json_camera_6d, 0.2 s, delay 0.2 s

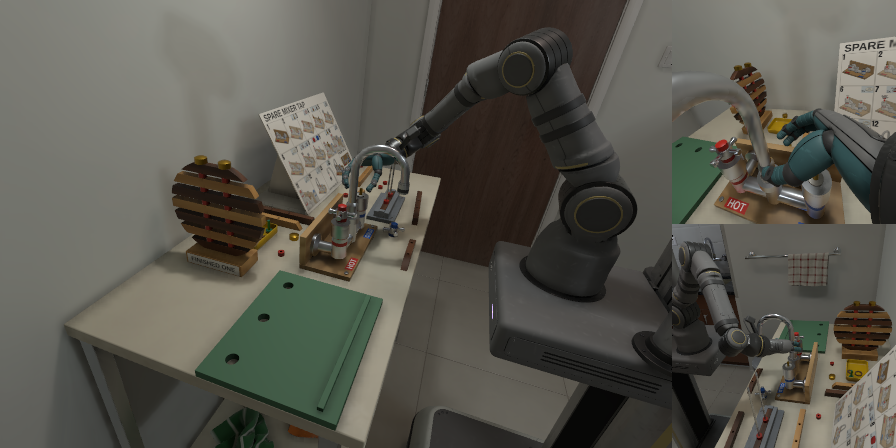R 52 -91 850, -34 88 -33, -92 -24 31, 42, tips 13 12 104, 20 67 106, 6 67 105. Base. Camera 493, 6 -87 -49
{"arm": {"position": [0.052, -0.091, 0.850], "rotation": [-0.192, -0.415, -0.889, -0.919, -0.242, 0.312], "gripper": 0.042, "thumb": [0.013, 0.012, 0.104], "index": [0.020, 0.067, 0.106], "middle": [0.006, 0.067, 0.105]}, "base": [0.000, 0.000, 0.000]}

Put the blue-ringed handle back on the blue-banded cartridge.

{"arm": {"position": [0.085, -0.102, 0.862], "rotation": [0.057, -0.118, -0.991, -0.984, -0.177, -0.035], "gripper": 0.050, "thumb": [0.013, 0.008, 0.104], "index": [0.020, 0.071, 0.106], "middle": [0.006, 0.071, 0.105]}, "base": [0.000, 0.000, 0.000]}
